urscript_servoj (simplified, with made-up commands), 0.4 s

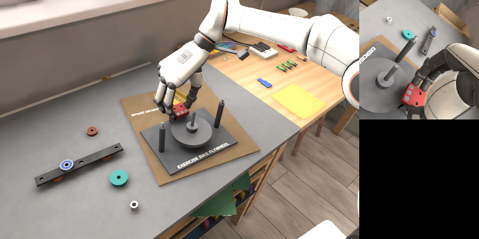R joints -2 25 78 9 95 -128, 639 145 83, 0 0 -100, -6 100 0, 40, tips 22 35 177, 34 96 178, 9 96 178, -15 61 80, -31 59 72. Torso joints 291. Base. Camera 125 488 641, 59 -40 -70, -50 -86 7
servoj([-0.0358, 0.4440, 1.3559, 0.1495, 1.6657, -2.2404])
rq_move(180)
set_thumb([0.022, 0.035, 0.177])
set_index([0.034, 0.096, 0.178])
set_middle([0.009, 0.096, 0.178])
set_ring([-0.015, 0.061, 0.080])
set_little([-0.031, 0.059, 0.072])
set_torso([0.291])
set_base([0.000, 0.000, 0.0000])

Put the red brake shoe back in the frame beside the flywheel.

servoj([-0.0358, 0.4490, 1.3716, 0.1610, 1.6440, -2.2438])
rq_move(208)
set_thumb([0.023, 0.051, 0.173])
set_index([0.033, 0.088, 0.176])
set_middle([0.009, 0.087, 0.175])
set_ring([-0.015, 0.062, 0.079])
set_little([-0.030, 0.059, 0.072])
set_base([0.000, 0.000, -0.0003])
